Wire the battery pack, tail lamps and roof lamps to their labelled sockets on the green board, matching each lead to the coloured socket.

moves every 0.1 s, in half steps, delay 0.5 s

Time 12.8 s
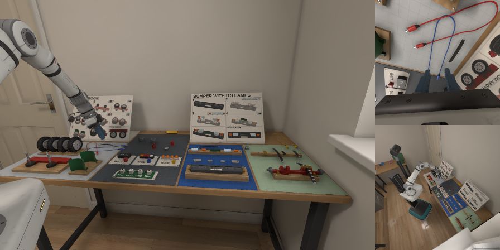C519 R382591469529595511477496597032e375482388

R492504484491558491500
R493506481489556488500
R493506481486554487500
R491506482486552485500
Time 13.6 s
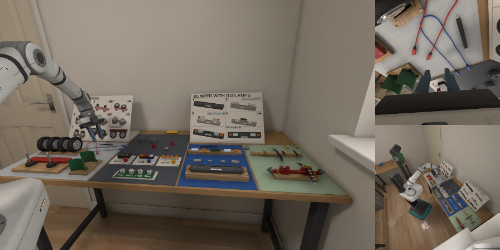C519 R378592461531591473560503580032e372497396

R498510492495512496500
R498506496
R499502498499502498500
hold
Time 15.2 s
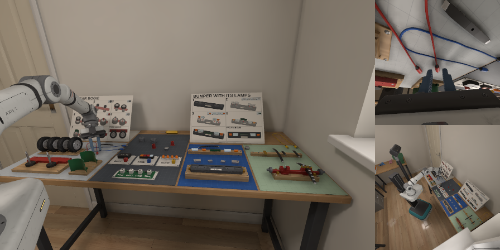C519 R376608457528582450587500549022e372520403

hold
hold
hold
hold
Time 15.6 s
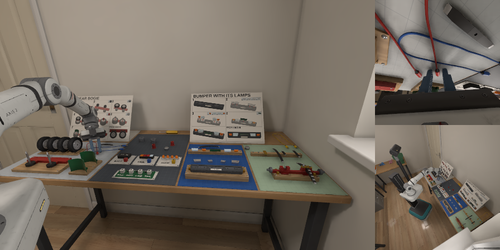C519 R376608457529582450587500550017e371520404

hold
R496490497
R495476496
R496450493503500501500
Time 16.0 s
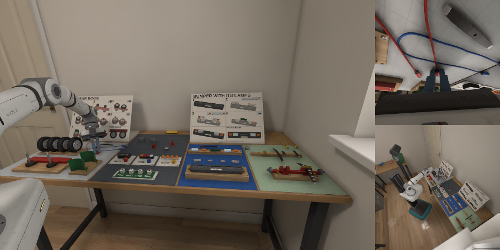C519 R376608457529582450587500550009e371520403

R496430488505500502500
R496404484510500502500
R495386478512500501500
R496376471514500502500
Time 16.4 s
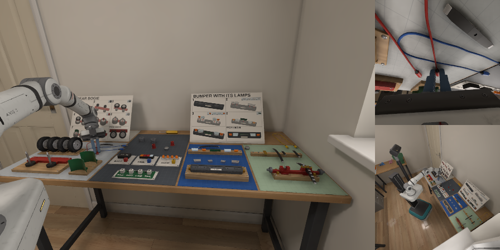C519 R375607457529582450587500550009e371518403

R496374466514500502500
R495372464517500503500
R495372464517500503500
R495372469515502503500
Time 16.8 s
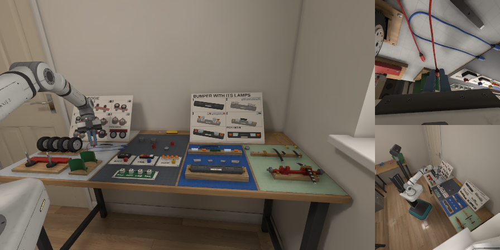C519 R375587453528585456587498550009e372497396

R497372472514502502500
R498374479514500502500
R499372485517500503500
R508372494517500503500
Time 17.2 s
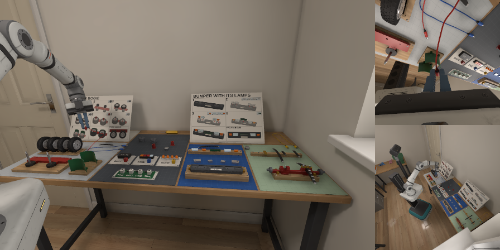C519 R373559446527591467587493550009e373472380

R521374501515500503500
R535378507515502503500
R546386510517502503500
R555404510517500503500
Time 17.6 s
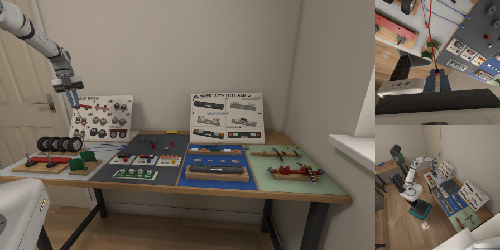C519 R373535441525594477587489548009e375457364

R565426509517500503500
R574452514517500503500
R584472515517500503500
R599488517517500503500
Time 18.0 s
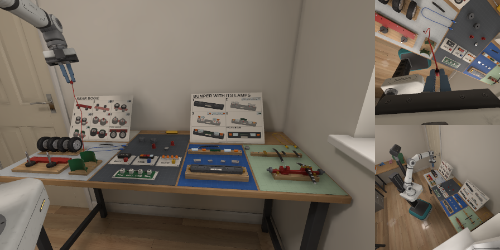C519 R378508441522597489588485546009e380451355

R612498517517502503500
R622500519517502503500
R627500520517500503500
R628500522517500503500
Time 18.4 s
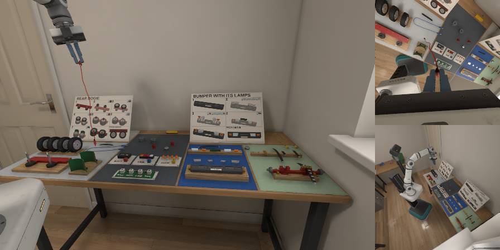C519 R393494443520598501588481544009e386448350

R630500521517502503500
R630500521518502504500
R629498519518500504500
R629498519517502503500
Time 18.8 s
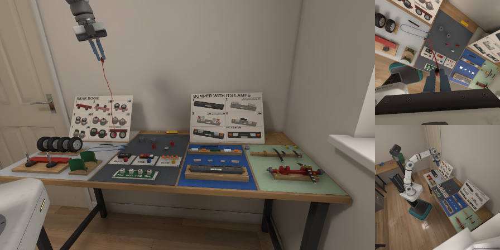C519 R418493447518597513589478540009e394448348

R628500522517502503500
R621504521517502503500
R612510517518502504500
R598522515518502504500
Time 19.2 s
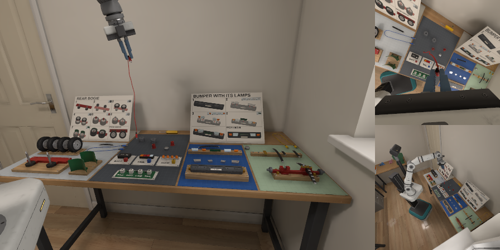C519 R450493452515595527590476537009e405451351

R583534514517500503500
R564550510517500503500
R545560504518502504500
R528566497516502505500
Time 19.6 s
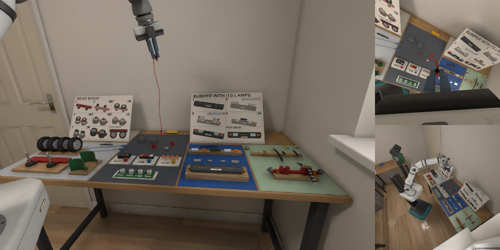C519 R473493455513592537591474533009e419458356

R515570495516502505500
R496572493516502505500
R478572489516502505500
R460572482516502505500
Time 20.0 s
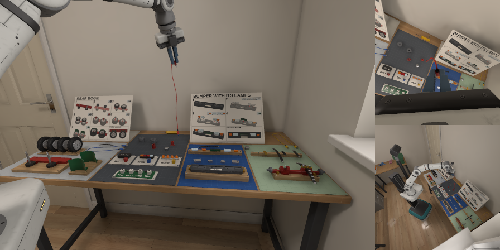C519 R490502458510587548592473529009e427462356

R444572479515502508500
R431572475515500508500
R423574472515500508500
R420574471515502508500
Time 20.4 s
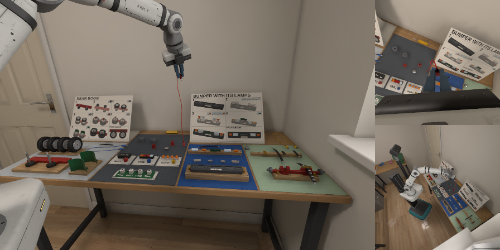C519 R491520456507580560593473524009e426459352

R420572471515502508500
R418572472513502509500
R418572472513502509500
R418572472513502509500
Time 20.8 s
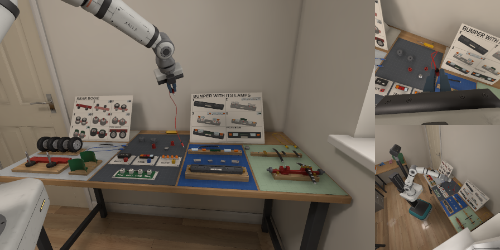C519 R479534452504573568595475521009e421453347

R420572471514502511500
R421572473513502512500
R422572475511502512500
R421574473507502514500
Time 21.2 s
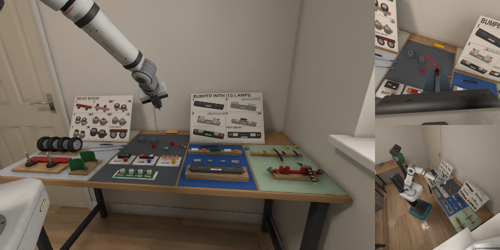C519 R459552445501565576597480516009e417451346

R421574473503502514500
R429574476498504514500
R440572479496504513500
R456564484494502510500
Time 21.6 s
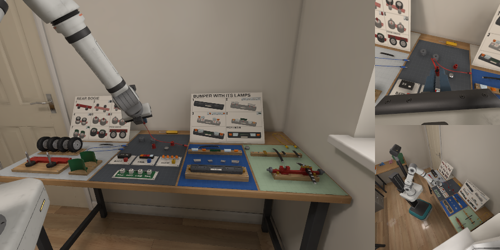C519 R442568440498557582598486512009e417454352

R472552490494500505500
R486536494
R495520498499500503500
R500508500
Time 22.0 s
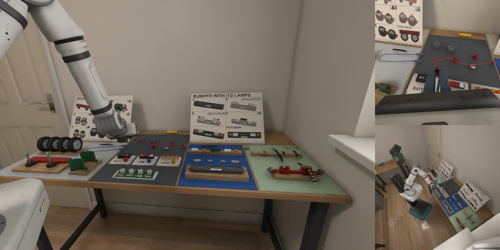C519 R428582435494556583599496510009e417462363

hold
hold
hold
hold
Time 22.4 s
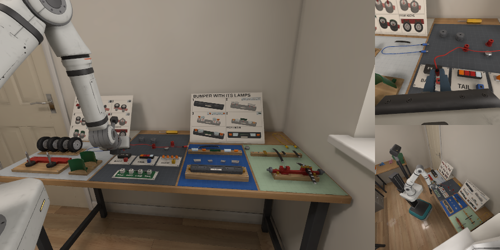C519 R422592433492558581600500510009e418467369

hold
hold
R499510498502500499500
R499522498
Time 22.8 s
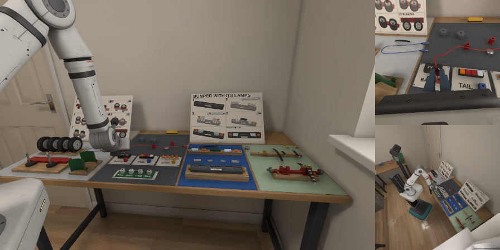C519 R423593433492558581600500510009e419467369

R500530500502500499500
R501532502502500499500
R500526500
R500518500
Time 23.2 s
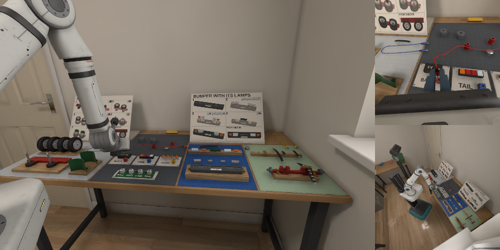C519 R422594433492558581600500510009e419468370

R500514500
R500516500
R500520500
R500522500
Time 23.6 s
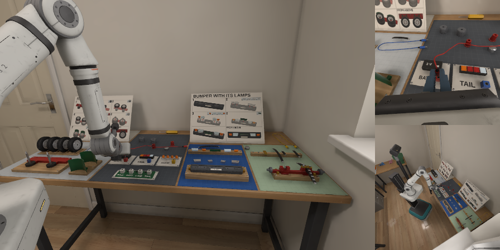C519 R423600433492557582600499510009e421474375

hold
hold
hold
R498508501
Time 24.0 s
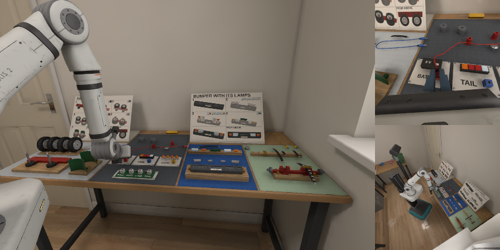C519 R423601433492556583600499510009e422476376

R498506501496500500511
R498504501
hold
hold
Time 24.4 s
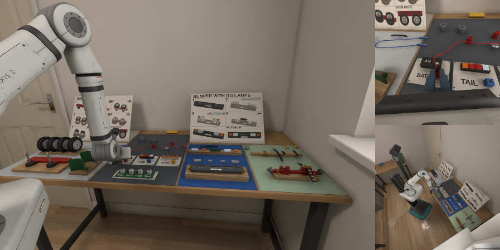C519 R423602433492555583600499510009e423477377

hold
hold
hold
R504492491
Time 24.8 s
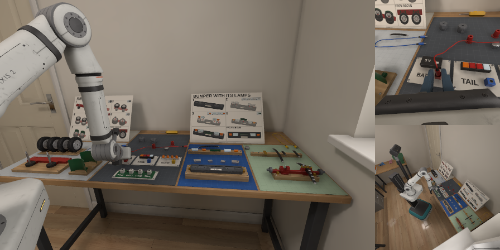C519 R422603434492557582600499510020e422477377

R507482483499498498500
R515470481495494496500
R521464485492488493500
R532462493488478486500
R542464503485470479512
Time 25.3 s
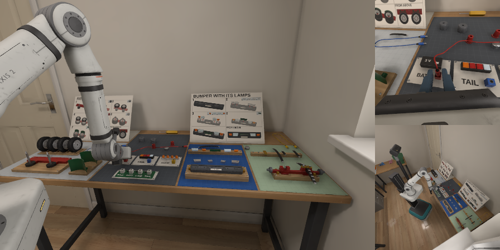C519 R423602433492557582600499510020e422476376

R550472519482464473500
R554484531479462468500
R559492537479460464500
R560496539478460462500
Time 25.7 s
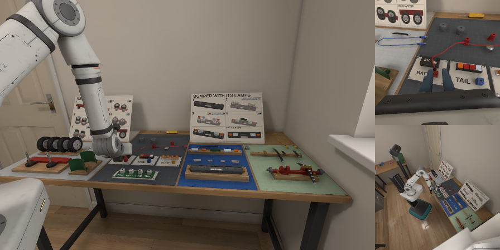C519 R427595430488562578598494519020e423468367

R561498536479462459500
R561500536479464459500
R561502536480466461500
R558502535480468461500
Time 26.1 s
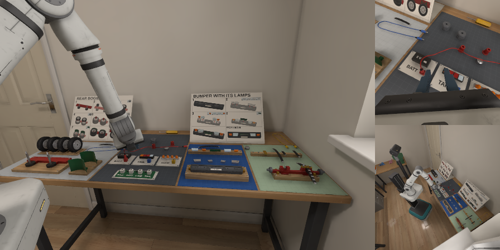C519 R439591435485576563585477547032e424464362

R558502533478470462500
R558502533478472462500
R559504533477472460500
R563504535476472458500
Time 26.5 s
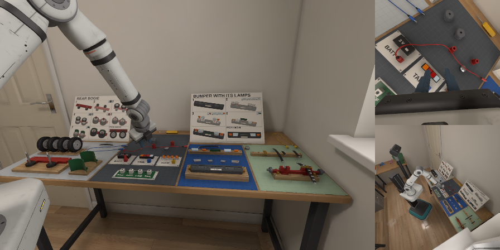C519 R451590442493587549563466569032e424467366

R568504537473472456500
R570506536470474455500
R568510537471474456500
R567512535471476456500
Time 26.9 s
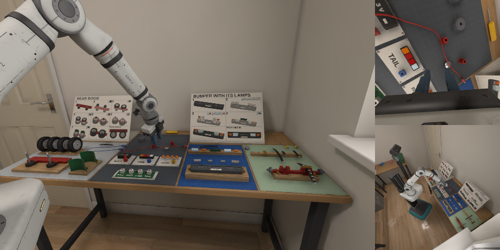C519 R464591450509593534536465586032e424473372

R561514532473480460500
R550516528477484469500
R540516522482490478500
R528514515488494486500
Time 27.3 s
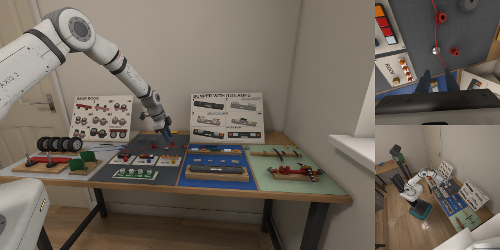C519 R479592458534592519508477597032e425484381

R515510508494496492500
hold
hold
hold
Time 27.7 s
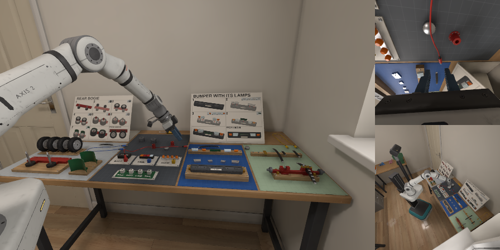C519 R491595465554583509491495599032e425498389

hold
R501512502500498500490
R500524504
R500540504500496500500
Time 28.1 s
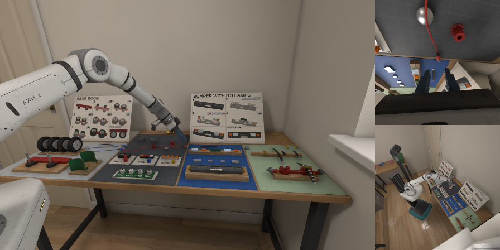C519 R494597466558581507489500599032e426501390

R500548504501494502500
R499544503
R499530503500498500500
R498514501500498500500
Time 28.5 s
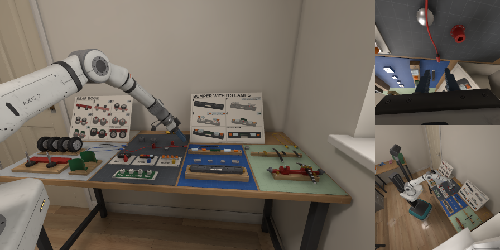C519 R494600467558581507488500599024e426503391

hold
hold
R500504500500500500478
hold
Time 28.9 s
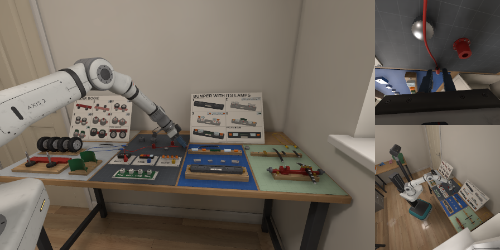C519 R494608467558581509485500599022e427508393

hold
hold
hold
hold
hold
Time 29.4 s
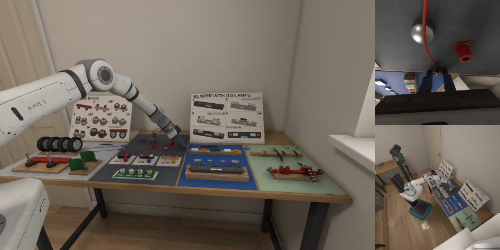C519 R494608467558581509484500599016e427508393

hold
R500492500501500502500
R499478498502502504500
R493456495505504506500
R486440489511506512500
R477424482517510520500
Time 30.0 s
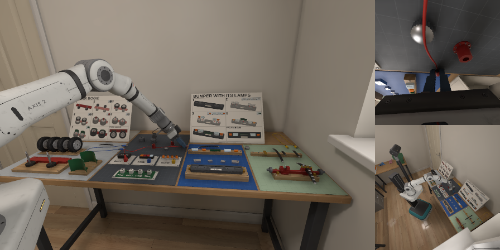C519 R494608467558581509484500599009e427508393

R470410477521514528500
R461400473525518532500
R451398466528522537500
R447400458529524544500
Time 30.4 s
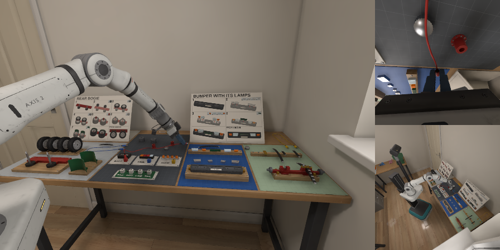C519 R492598466552584513488493599009e427500390

R442406453530526545500
R438418444529528544500
R433432435527528544500
R431450427525528545500
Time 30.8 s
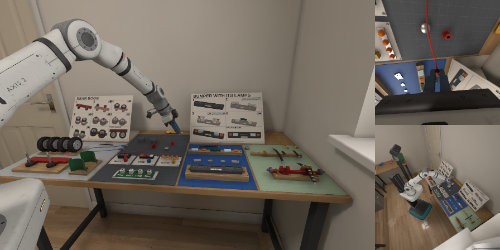C519 R483577459533591524506472596009e425479377

R428470420524530546500
R428496416521532545500
R429516413521532545500
R432538416521532545500
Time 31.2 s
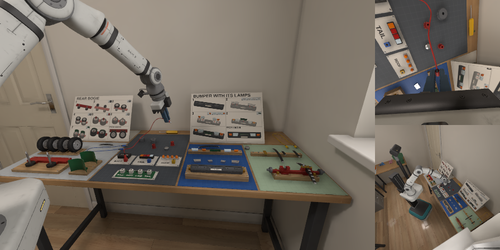C519 R471562449513592538532460586009e420461359

R439554421518532545500
R447568431518534545500
R451576440518534545500
R460582448516532539500
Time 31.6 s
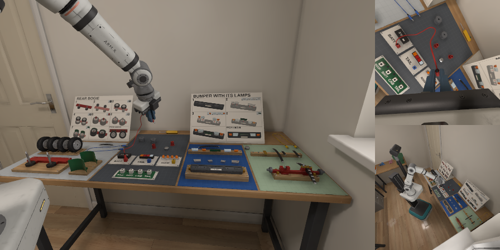C519 R455560431494584553564462567009e416450344

R468582460513530534500
R476572472512526528500
R485558479509520522500
R490542485505512515500
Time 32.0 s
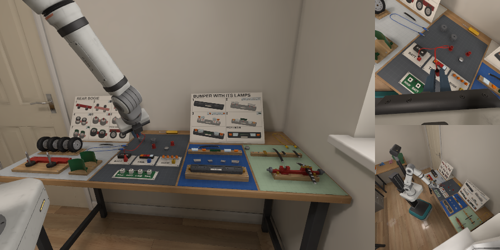C519 R442576415482570570589482541009e421452342

R494528492504506507500
R496514497502504504500
hold
hold
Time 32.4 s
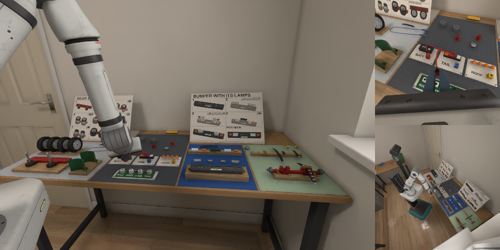C519 R438590409482561577597496525009e434463351

hold
R500500500
hold
R503504501
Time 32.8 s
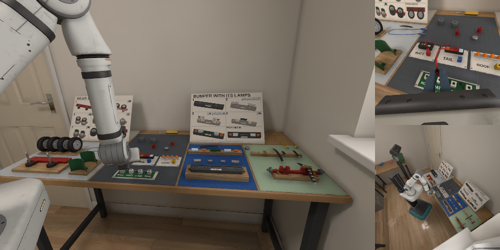C519 R437594408483559579598500521009e438467354

R504510500503500501500
R504518500
R504524500502500499500
R500524500
R500518500
R500514500
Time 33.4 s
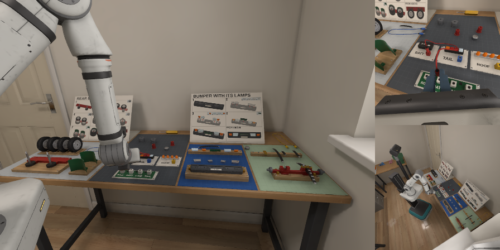C519 R437595408482558580598500522009e439468354

R500514500
R500514500
R500514500
R500516500
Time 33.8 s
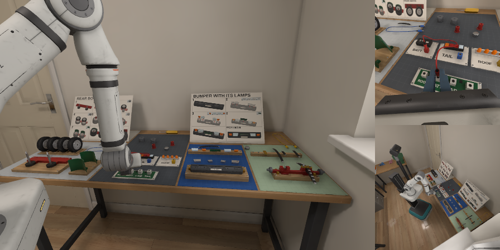C519 R438600408483558580598499522009e443473357

R500516500
hold
hold
R501508502
